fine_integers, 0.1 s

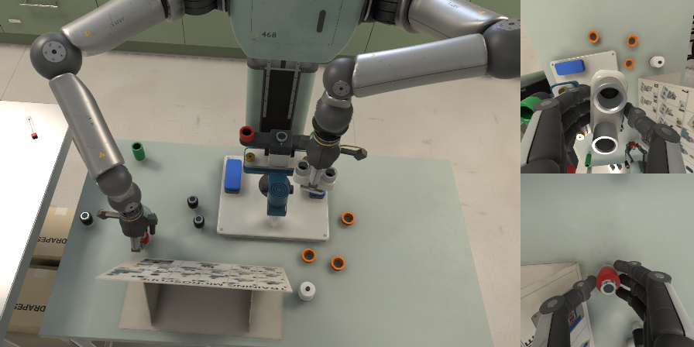R 484 -370 41, -1 0 -100, -100 -1 1, 30, tips 0 -24 145, 23 18 146, 0 24 147, -23 19 146. L 400 79 287, 0 0 -100, 97 -23 0, 41, tips 0 30 144, 23 -29 146, 0 -29 146, -23 -29 146. Base. Camera 983 -72 1182, -54 2 -84, -5 100 5
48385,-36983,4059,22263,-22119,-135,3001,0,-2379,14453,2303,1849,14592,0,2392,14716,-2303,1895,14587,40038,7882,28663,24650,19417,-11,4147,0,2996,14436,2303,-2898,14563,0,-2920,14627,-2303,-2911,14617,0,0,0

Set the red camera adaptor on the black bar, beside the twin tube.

48338,-37013,4092,22264,-22124,-122,1508,0,-1974,14385,2303,1882,14603,0,1790,14584,-2303,1883,14592,35955,5011,31300,23886,20391,-141,2674,0,-665,12853,2303,-557,13717,0,-927,14077,-2303,-561,13843,5,-2,-2
